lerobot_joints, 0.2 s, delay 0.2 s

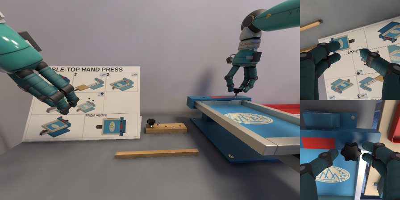R joints 88 59 -60 51 -93 97 -84, 598 -396 996, 0 1 -100, 9 -100 -1, 41, tips 0 -29 145, 12 28 147, -12 29 147. L joints 65 71 -42 135 68 -87 -37, 431 193 996, 46 -11 -88, 36 93 7, 34, tips 0 26 145, 12 -25 146, -12 -25 146. Torso joints 473. Base. Camera 201 -5 1070, 96 -5 -29, -5 -100 0
{"right_j1.pos": 87.6, "right_j2.pos": 59.2, "right_j3.pos": -60.3, "right_j4.pos": 51.3, "right_j5.pos": -93.4, "right_j6.pos": 97.0, "right_j7.pos": -84.4, "right_grip.pos": 33, "right_thumb_x.pos": 0.0, "right_thumb_y.pos": -29.4, "right_thumb_z.pos": 145.5, "right_index_x.pos": 11.5, "right_index_y.pos": 28.4, "right_index_z.pos": 146.6, "right_middle_x.pos": -11.5, "right_middle_y.pos": 29.0, "right_middle_z.pos": 146.7, "left_j1.pos": 65.0, "left_j2.pos": 71.4, "left_j3.pos": -42.0, "left_j4.pos": 135.2, "left_j5.pos": 67.6, "left_j6.pos": -86.6, "left_j7.pos": -37.2, "left_grip.pos": 27, "left_thumb_x.pos": 0.0, "left_thumb_y.pos": 26.4, "left_thumb_z.pos": 145.2, "left_index_x.pos": 11.5, "left_index_y.pos": -24.7, "left_index_z.pos": 146.4, "left_middle_x.pos": -11.5, "left_middle_y.pos": -24.6, "left_middle_z.pos": 146.3, "t1.pos": 472.7, "forward.pos": 0.0, "left.pos": 0.0, "turn_left.pos": 0.0}

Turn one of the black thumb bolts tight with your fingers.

{"right_j1.pos": 87.5, "right_j2.pos": 60.2, "right_j3.pos": -61.1, "right_j4.pos": 53.1, "right_j5.pos": -92.8, "right_j6.pos": 96.4, "right_j7.pos": -138.8, "right_grip.pos": 33, "right_thumb_x.pos": 0.0, "right_thumb_y.pos": -29.9, "right_thumb_z.pos": 145.5, "right_index_x.pos": 11.5, "right_index_y.pos": 28.1, "right_index_z.pos": 146.5, "right_middle_x.pos": -11.5, "right_middle_y.pos": 29.3, "right_middle_z.pos": 146.6, "left_j1.pos": 65.0, "left_j2.pos": 71.4, "left_j3.pos": -42.0, "left_j4.pos": 135.2, "left_j5.pos": 67.7, "left_j6.pos": -86.6, "left_j7.pos": -37.2, "left_grip.pos": 27, "left_thumb_x.pos": 0.0, "left_thumb_y.pos": 25.6, "left_thumb_z.pos": 145.1, "left_index_x.pos": 11.5, "left_index_y.pos": -24.4, "left_index_z.pos": 146.3, "left_middle_x.pos": -11.5, "left_middle_y.pos": -24.3, "left_middle_z.pos": 146.2, "t1.pos": 472.7, "forward.pos": 0.0, "left.pos": -0.1, "turn_left.pos": 0.0}
